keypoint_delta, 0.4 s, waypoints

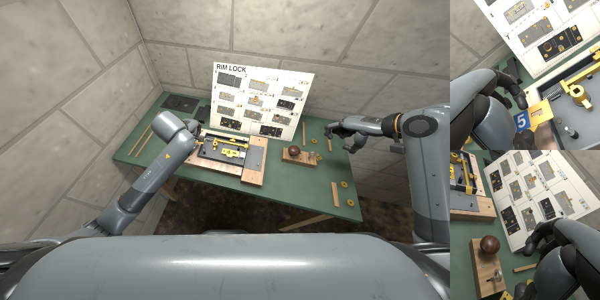R 389 422 306, -1 100 1, -51 -1 86, 23, tips 17 19 108, 26 73 108, 6 44 75, -13 40 67. L -127 507 383, 0 100 1, -14 1 -99, 16, tips 17 -24 108, 26 -67 109, 6 -45 64, -14 -43 56. Base. Camera 1453, 0 84 55, 100 0 0

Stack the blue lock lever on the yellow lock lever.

R500500500498500504502500496t500499500i500499500m500500500r500500500 L596502476503500516498501486t501496499i500504499m500500500r500500500 B500500500
